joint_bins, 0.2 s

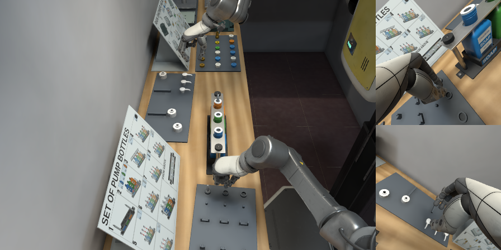R joints 82 77 -113 124 26 -46 99, 601 -302 1082, 0 0 -100, 100 0 0, 33, tips 15 26 134, 26 75 135, 7 75 135, -11 44 71. L joints 22 53 -67 124 4 -63 69, 485 181 919, 0 -1 -100, -97 26 -1, 0, tips 17 -38 134, 17 -59 136, 7 -47 74, -11 -44 65. Torso joints 901. Base. Camera 550 769 1760, 6 -71 -70, -100 -4 -4

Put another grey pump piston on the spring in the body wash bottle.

128 128 128 128 127 128 128 82 128 128 128 128 128 128 128 128 128 128 128 128 140 127 131 146 141 105 128 0 128 128 128 128 128 128 128 128 126 128 127 126 129 128 128 128
